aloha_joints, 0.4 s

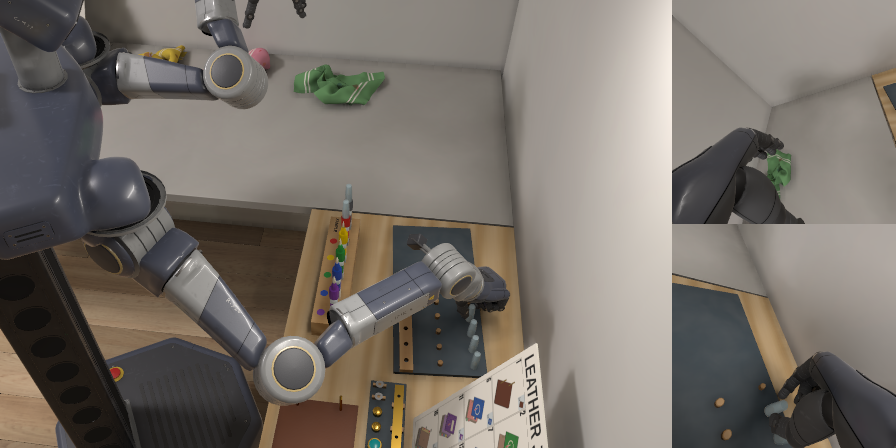R joints 52 64 -75 64 64 -54 -6, 635 -335 43, 0 0 -100, 98 22 0, 10, tips 15 30 124, 15 64 125, 6 44 74, -10 40 66, -21 39 59. L joints -32 100 49 98 -70 -113 -56, 478 262 382, 0 0 -100, -100 0 0, 96, tips 15 12 123, 21 -106 124, 4 -106 125, -13 -107 122, -28 -104 102. Torso joints 509. Base. Camera 97 -908 1041, 28 63 -72, 91 -40 0
[-0.558, 1.750, 0.853, 1.713, -1.228, -1.965, -0.982, 1.00, 0.015, 0.012, 0.123, 0.021, -0.106, 0.124, 0.004, -0.106, 0.125, -0.013, -0.107, 0.122, -0.028, -0.104, 0.102, 0.908, 1.125, -1.310, 1.115, 1.119, -0.942, -0.099, 0.10, 0.015, 0.030, 0.124, 0.015, 0.064, 0.125, 0.006, 0.044, 0.074, -0.010, 0.040, 0.066, -0.021, 0.039, 0.059, 0.509, 0.000, 0.000, 0.000]

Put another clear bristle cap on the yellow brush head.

[-0.558, 1.750, 0.853, 1.714, -1.228, -1.965, -0.982, 1.00, 0.015, 0.012, 0.123, 0.021, -0.106, 0.124, 0.004, -0.106, 0.125, -0.013, -0.107, 0.122, -0.028, -0.104, 0.102, 0.908, 1.123, -1.310, 1.113, 1.118, -0.940, -0.101, 0.05, 0.015, 0.034, 0.124, 0.015, 0.059, 0.125, 0.006, 0.044, 0.074, -0.010, 0.040, 0.066, -0.021, 0.039, 0.059, 0.509, 0.000, 0.000, 0.000]
